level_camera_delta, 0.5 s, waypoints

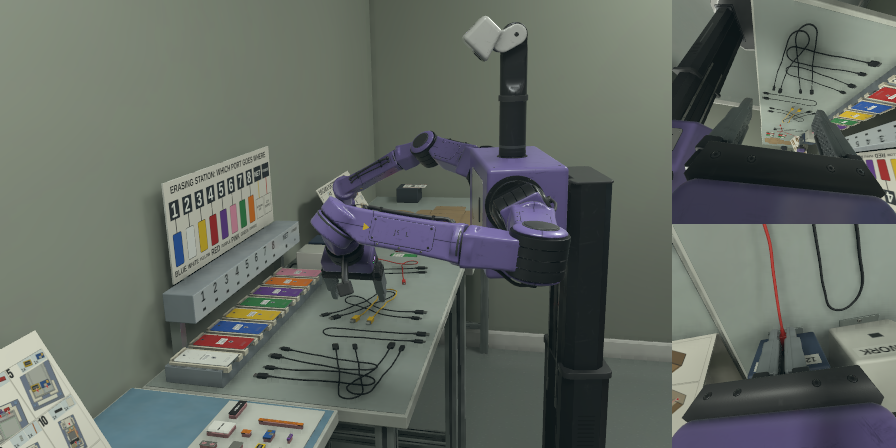R 12 639 2207, 1 100 0, -29 0 -96, 10. L 23 449 1246, 16 82 55, -96 0 29, 84. Base. Camera 691, -1 24 97, 100 5 0

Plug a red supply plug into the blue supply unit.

R499500500500500501511 L498501501500500500500 B500500501
